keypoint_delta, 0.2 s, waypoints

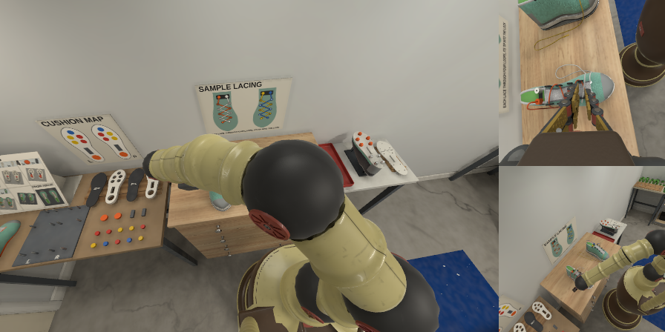R -143 656 378, 36 88 30, 6 30 -95, 12. Camera 1733, 0 81 58, 100 0 0

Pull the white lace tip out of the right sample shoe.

R455518504553469499557467499
